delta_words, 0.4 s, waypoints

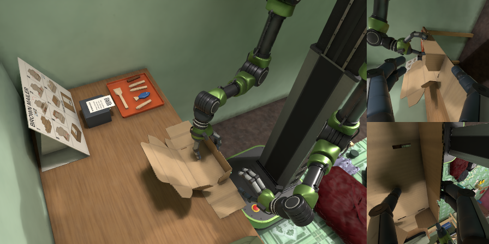R 165 974 694, 44 90 -7, 82 -37 43, 69, tips 0 -65 148, 12 20 147, -12 23 146. L 272 951 526, -63 18 76, 9 98 -15, 92, tips 0 58 145, 12 -52 146, -12 -51 146. Base. Camera 1019, 4 76 65, 100 -5 0

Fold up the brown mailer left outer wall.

R right 10 down 14 away 4 tipaway 3 tipright 5 close 14t500517503i500498500m500496499 L right 8 down 26 away 16 tipaway 5 ccw 5 tipleft 2 open 4t500501500i500499500m500500501 B500500500
